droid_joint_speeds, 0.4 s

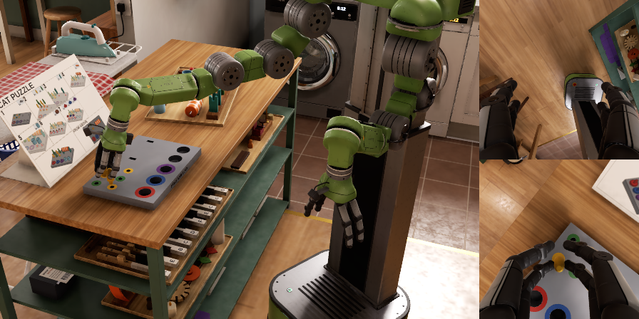R joints 7 45 31 19 150 89 -106, 758 -303 86, 33 -11 -94, -30 -95 1, 12, tips 18 -14 147, 18 14 147, -18 15 147, -18 -15 147. L joints 18 -33 94 58 75 -165 147, 424 310 127, 0 0 -100, 0 -100 0, 126, tips 18 74 147, 18 -74 147, -18 -74 147, -18 74 147. Torso joints 732. Base. Camera 1283 1082 1016, -50 -68 -53, -81 59 1

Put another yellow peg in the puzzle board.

[0.00, -0.07, 0.02, 0.04, 0.04, -0.03, 0.01, 0.90, 0.000, 0.000, 0.000, 0.000, 0.000, 0.000, 0.000, -0.003, 0.000, 0.000, 0.003, 0.000, 0.00, 0.00, 0.00, 0.00, 0.00, 0.00, 0.00, 0.00, 0.000, 0.000, 0.000, 0.000, 0.000, 0.000, 0.000, 0.000, 0.000, 0.000, 0.000, 0.000, 0.000, 0.000, 0.000, 0.000]
